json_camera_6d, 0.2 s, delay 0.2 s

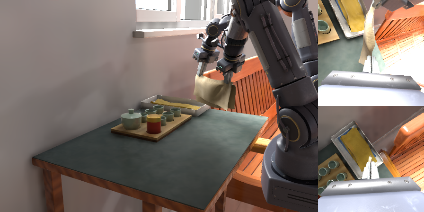R 192 -152 1424, -20 80 57, 86 -13 49, 2. L 283 -107 1270, 4 64 77, 80 -48 36, 2. Base. Camera 411, 0 -96 -27
{"right": {"position": [0.192, -0.152, 1.424], "rotation": [-0.463, -0.589, 0.662, 0.864, -0.132, 0.487], "gripper": 0.002}, "left": {"position": [0.283, -0.107, 1.270], "rotation": [-0.600, -0.599, 0.531, 0.799, -0.478, 0.364], "gripper": 0.002}, "base": [0.000, 0.000, 0.000]}

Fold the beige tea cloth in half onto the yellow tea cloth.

{"right": {"position": [0.162, -0.162, 1.460], "rotation": [-0.600, -0.579, 0.551, 0.751, -0.170, 0.638], "gripper": 0.002}, "left": {"position": [0.284, -0.121, 1.319], "rotation": [-0.743, -0.555, 0.375, 0.669, -0.587, 0.457], "gripper": 0.000}, "base": [0.000, 0.000, 0.000]}
